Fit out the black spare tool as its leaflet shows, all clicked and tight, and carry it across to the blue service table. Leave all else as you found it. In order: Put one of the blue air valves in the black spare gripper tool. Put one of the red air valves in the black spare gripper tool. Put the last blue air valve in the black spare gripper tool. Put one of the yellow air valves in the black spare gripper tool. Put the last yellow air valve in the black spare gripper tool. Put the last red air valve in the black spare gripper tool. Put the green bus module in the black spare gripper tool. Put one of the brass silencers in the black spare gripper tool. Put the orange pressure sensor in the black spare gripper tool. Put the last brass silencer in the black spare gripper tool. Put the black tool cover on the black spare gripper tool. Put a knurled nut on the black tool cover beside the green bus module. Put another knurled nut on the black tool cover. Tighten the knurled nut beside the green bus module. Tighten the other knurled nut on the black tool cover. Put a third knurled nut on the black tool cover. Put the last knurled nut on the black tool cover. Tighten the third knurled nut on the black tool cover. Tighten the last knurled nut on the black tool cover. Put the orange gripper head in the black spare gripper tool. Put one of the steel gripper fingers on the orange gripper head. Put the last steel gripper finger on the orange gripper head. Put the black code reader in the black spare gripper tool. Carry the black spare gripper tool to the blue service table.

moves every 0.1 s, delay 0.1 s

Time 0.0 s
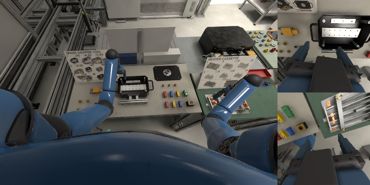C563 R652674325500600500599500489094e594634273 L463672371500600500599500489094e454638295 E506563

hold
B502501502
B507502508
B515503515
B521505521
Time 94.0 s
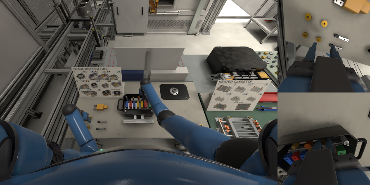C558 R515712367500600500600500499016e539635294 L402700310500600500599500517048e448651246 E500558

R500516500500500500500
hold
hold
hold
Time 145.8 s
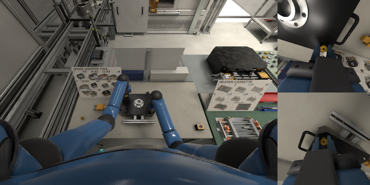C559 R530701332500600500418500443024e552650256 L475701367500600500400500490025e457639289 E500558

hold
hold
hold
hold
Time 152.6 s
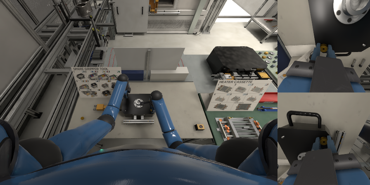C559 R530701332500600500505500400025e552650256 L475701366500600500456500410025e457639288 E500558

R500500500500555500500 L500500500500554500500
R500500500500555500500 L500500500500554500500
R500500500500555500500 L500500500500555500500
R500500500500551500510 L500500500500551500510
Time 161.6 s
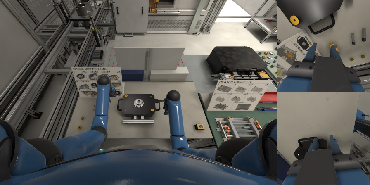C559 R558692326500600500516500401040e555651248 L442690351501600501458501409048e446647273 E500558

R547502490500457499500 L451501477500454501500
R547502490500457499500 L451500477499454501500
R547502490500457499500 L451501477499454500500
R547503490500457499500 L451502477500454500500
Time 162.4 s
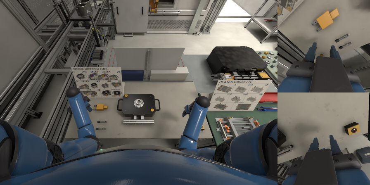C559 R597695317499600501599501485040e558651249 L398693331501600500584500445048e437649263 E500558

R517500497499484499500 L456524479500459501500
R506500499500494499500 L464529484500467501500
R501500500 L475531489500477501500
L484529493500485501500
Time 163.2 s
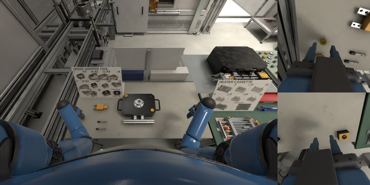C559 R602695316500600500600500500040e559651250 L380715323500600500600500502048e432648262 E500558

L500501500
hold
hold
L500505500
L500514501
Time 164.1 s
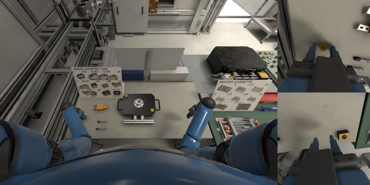C559 R602695316500600500600500499040e559651250 L380723324500600500600500501048e431647264 E500558

hold
L501500499500500500464
hold
L500500500
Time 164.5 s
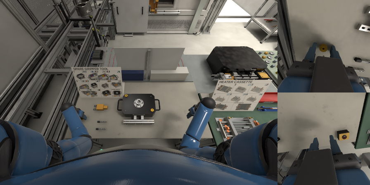C559 R602695316500600500600500499040e559651250 L380723324500600500600500501048e431647264 E500558

hold
hold
hold
hold
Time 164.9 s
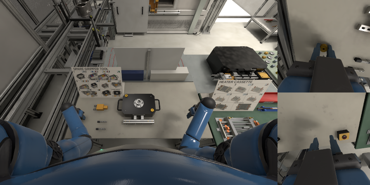C559 R602695316500600500600500499040e559651250 L380723324500600500600500501025e431647264 E500558

hold
L501488500
L503474501
L507463502
L514457504
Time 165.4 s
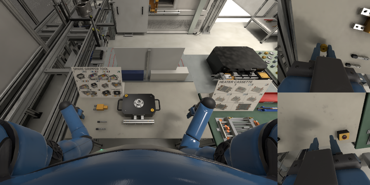C559 R602695316500600500600500499040e559651250 L381716324500600500600500502025e432648263 E500558

L526456507
L537458511
L546466514500501500500
L552475515
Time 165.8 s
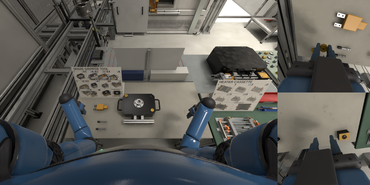C559 R602695316500600500600500499040e559651250 L394697328499600501600501501025e436649261 E500558

L556484516500501499500
L558490517
L559494518500501499500
L558498518
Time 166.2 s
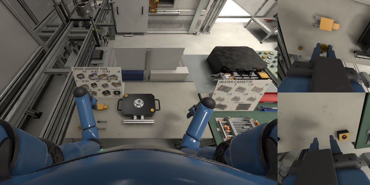C559 R602695316500600500600500499040e559651250 L418691335499600501600501500025e442650260 E500558

L559500518500501499500
L559500518
L559500518500501499500
L559500517
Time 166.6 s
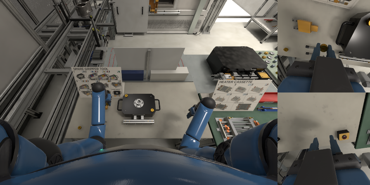C559 R602695316500600500600500499040e559651250 L444690342499600500600501499025e446649263 E500558

L560500518500501500500
L559500518500502500500
L559500518
L559500518
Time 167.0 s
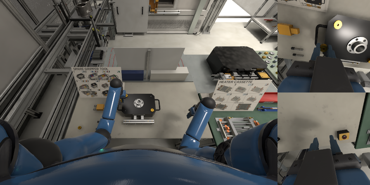C559 R602695316500600500600500499040e559651250 L469690349499600500600501497025e452647271 E500558

L559500517501501499500
L560500517
L560500518500501499500
L559501518
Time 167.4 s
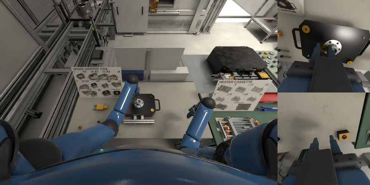C559 R602695316500600500600500499040e559651250 L495691357499600500600501496025e463642282 E500558

L556503517
L552504515501501499500
L545504513
L537506511
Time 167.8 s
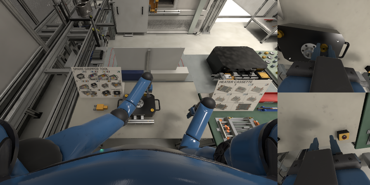C559 R602695316500600500600500499040e559651250 L519692363500600500600500495025e476631293 E500558

L528509508500501500500
L519510505
L509506503
hold
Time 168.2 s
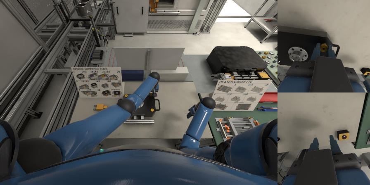C559 R602695316500600500600500499040e559651250 L529696366499600500600501494025e486619302 E500558

hold
hold
hold
L501504499
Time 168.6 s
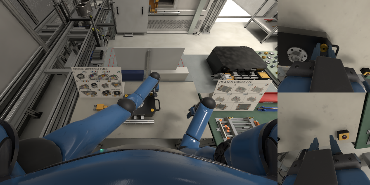C559 R602695316500600500600500499040e559651250 L530696367500600500600500494025e486619302 E500558

L501507498
L501507499
L500507500
L500506500
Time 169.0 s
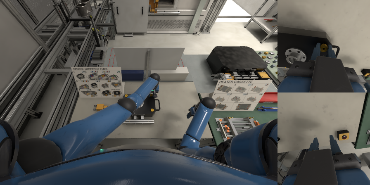C559 R602695316500600500600500499040e559651250 L530699366499600500600501494025e487618302 E500558

L500505500
hold
hold
hold
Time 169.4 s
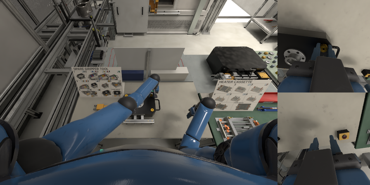C558 R602695316500600500600500499040e559651250 L530700367500600500600500494025e488617304 E500558

L499503501500523500500
L499502501500546500500
L499502501500553500500
L500502501500550500500
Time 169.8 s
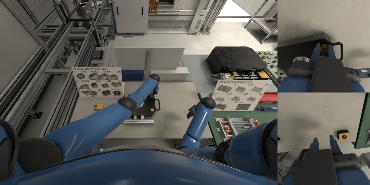C559 R602695316500600500600500499040e559651250 L530700366500600500582500443025e487617304 E500558

L500502501500532500500
hold
hold
hold
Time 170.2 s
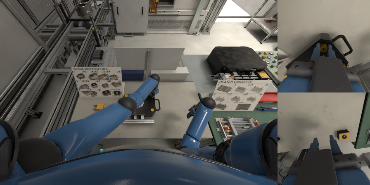C559 R602695316500600500600500499040e559651250 L530700366500600500564500423025e487617304 E500558

L500500501
hold
hold
hold
L500500501500500500515
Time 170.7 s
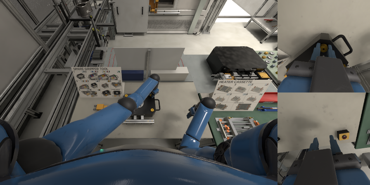C559 R602695316500600500600500499040e559651250 L530700366500600500563500423025e487618303 E500558

hold
hold
hold
hold
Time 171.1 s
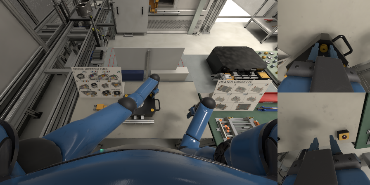C559 R602695316500600500600500499040e559651250 L530700366500600500564500423040e487617303 E500558

L500500499
hold
hold
hold
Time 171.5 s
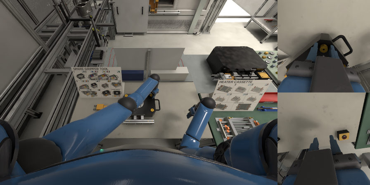C559 R602695316500600500600500499040e559651250 L530700366500600500563500423040e487617303 E500558

hold
L497491499500499500500
L492481498500496500508
L481479493500489500500
L469482486500482500500
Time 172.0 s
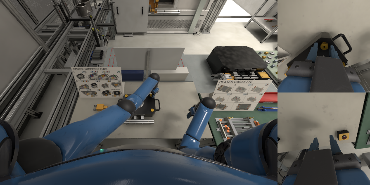C559 R602695316500600500600500499040e559651250 L528696366500600500566500424040e485621300 E500558

L457490481500475500500
L449497478500471500500
L445500477500469500500
L445500476500468500500
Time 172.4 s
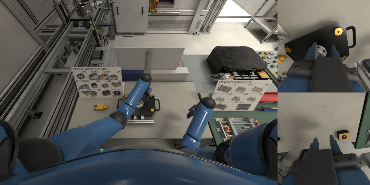C559 R602695316500600500600500499040e559651250 L511691359500600501587500451048e472636289 E500558

L446501476499468500500
L446501477499468500500
L445500477499467501500
L445500476499467501500
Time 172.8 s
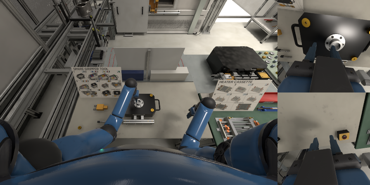C559 R602695316500600500600500499040e559651250 L484692347501600501600499504048e456647271 E500558

L445500476500468500500
L445500476500468500500
L445500477500468501500
L445501477499468501500
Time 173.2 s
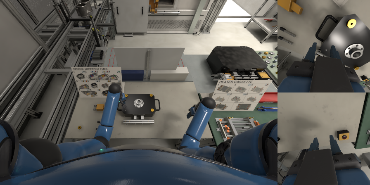C559 R602695316500600500600500499040e559651250 L463691338501600501589499545048e450650261 E500558

L446501476499468500500
L446500476500468501500
L446500477500468501500
L445500477500468501500
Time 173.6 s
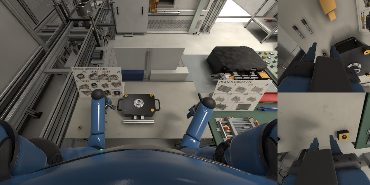C559 R602695316500600500600500499040e559651250 L440692328501600501558499581048e447651251 E500558

L445500477500468501500
L445502477499468500500
L445504477499468500500
L446507477500468501500
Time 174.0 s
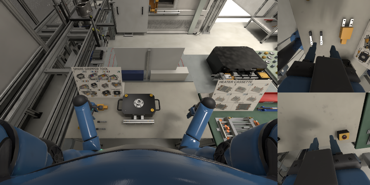C559 R602695316500600500600500499040e559651250 L416692319501600500513499599048e446651247 E500558

L447512477500469501500
L448516478499470501500
L455523481499474501500
L463529485500478501500
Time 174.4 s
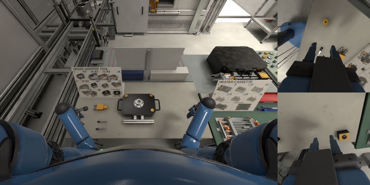C559 R602695316500600500600500499040e559651250 L390698308501600500462500593048e443651250 E500558

L474530489500485501500
L484528494500491501500
L492524497500495501500
L496519498
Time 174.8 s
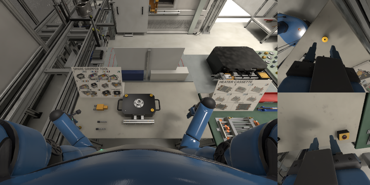C559 R602695316500600500600500499040e559651250 L381711304501600500444500583048e440651251 E500558

L499511499
hold
L500500500
hold
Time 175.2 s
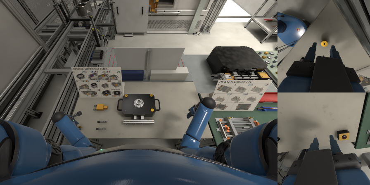C559 R602695316500600500600500499040e559651250 L380715304500600500444500583048e440651251 E500558

L500501500
L499508500
L499516500
L499519501
L499517501
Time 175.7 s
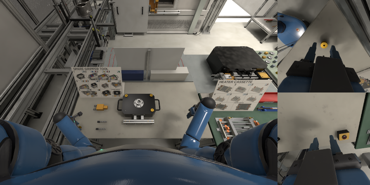C559 R602695316500600500600500499040e559651250 L380719304500600500444500583048e440650251 E500558

L499510500
hold
hold
L501499500500500500464
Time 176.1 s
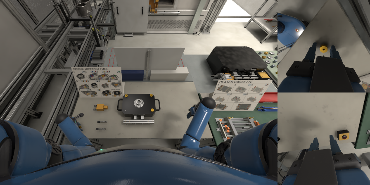C559 R602695316500600500600500499040e559651250 L379724304500600500444500583048e439650252 E500558

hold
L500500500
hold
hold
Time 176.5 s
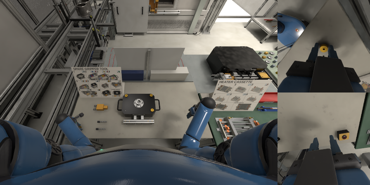C559 R602695316500600500600500499040e559651250 L380724304500600500444500583026e439650252 E500558

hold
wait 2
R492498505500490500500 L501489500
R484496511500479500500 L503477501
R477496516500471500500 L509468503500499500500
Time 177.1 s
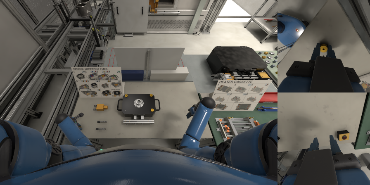C559 R601694317500600500600500506040e559651250 L380722304500600500444500583025e439650252 E500558

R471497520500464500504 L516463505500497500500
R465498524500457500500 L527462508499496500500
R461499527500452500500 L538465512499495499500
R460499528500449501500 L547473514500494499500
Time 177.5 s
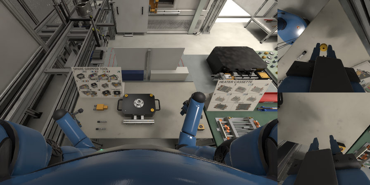C559 R586693327501600500577500564044e559650254 L389704307499600500440499580022e445651248 E500558

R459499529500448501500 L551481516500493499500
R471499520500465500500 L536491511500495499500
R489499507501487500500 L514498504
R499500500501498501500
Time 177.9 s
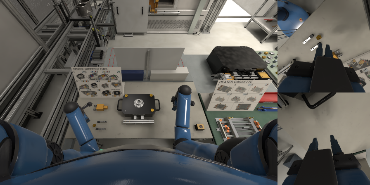C559 R572693337501600499526500596044e558650259 L406697312499600500434499575012e447651244 E500558

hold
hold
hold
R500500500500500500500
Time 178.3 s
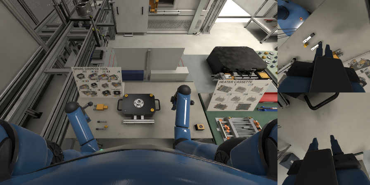C559 R572693337500600500526500597044e558650260 L406697312500600500434500575012e448651245 E500558

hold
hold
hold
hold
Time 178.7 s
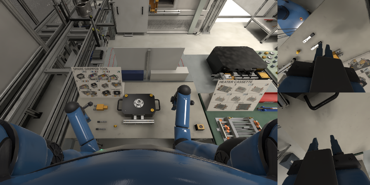C559 R572693337500600500526500597044e558650259 L406697312500600500434500575012e448651244 E500558

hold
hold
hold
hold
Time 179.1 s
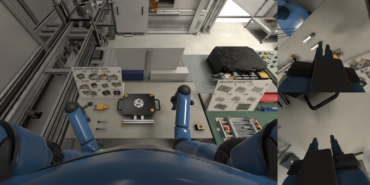C559 R572693337500600500526500597044e558650259 L406697312500600500434500575012e448651245 E500558

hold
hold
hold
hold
